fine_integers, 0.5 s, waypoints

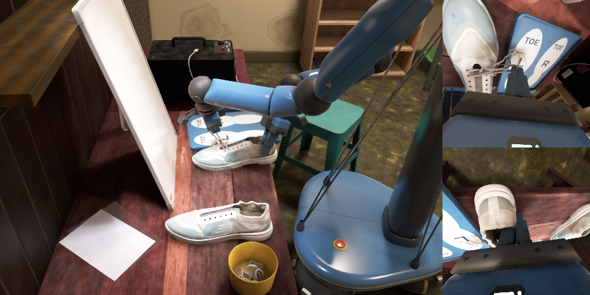R 384 72 57, 24 38 -89, -58 79 18, 9. L 558 49 92, -5 -45 -89, 53 -77 36, 1. Base. Camera 239 1090 825, 22 -77 -60, -96 -28 1
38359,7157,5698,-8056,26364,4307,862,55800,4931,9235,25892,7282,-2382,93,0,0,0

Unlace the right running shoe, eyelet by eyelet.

38260,7128,5328,-8092,26371,4280,0,55808,4916,9209,25888,7292,-2382,2068,1,-6,-1
